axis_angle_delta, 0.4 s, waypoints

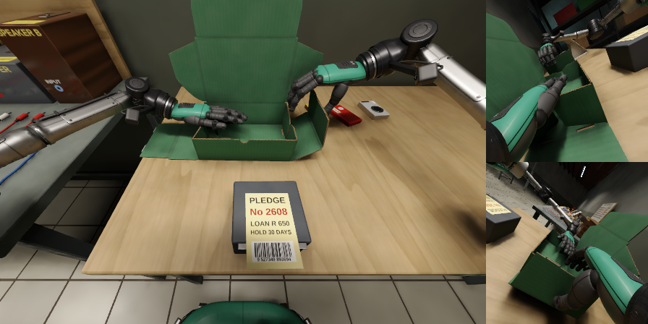R 607 -163 99, 0 39 -92, 3 92 39, 68, tips 15 2 124, 21 85 125, 4 85 125, -12 86 122, -27 88 109. L 593 79 11, -15 -45 -88, -11 89 -44, 29, tips 56 -104 74, 27 -143 97, 4 -153 102, -18 -145 98, -40 -122 86. Base. Head 0 30. Camera 233 -2 333, 65 0 -76, 0 -100 0

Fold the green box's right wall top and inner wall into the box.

right position: 0.4 4.9 0.9; rotation: -1.00 0.06 0.06 6.2; gripper: 5.4; thumb: 0.0 1.4 0.0; index: 0.0 0.1 0.0; middle: 0.0 0.0 0.0; ring: 0.0 0.0 0.0; little: 0.0 0.0 0.0
left position: -0.3 0.2 -2.1; rotation: -0.26 0.96 0.03 2.5; gripper: 3.0; thumb: 0.2 0.1 0.0; index: 0.0 0.0 0.0; middle: 0.0 0.0 0.0; ring: 0.0 0.0 0.0; little: 0.0 0.1 0.2
base: 0.0 0.0 0.0
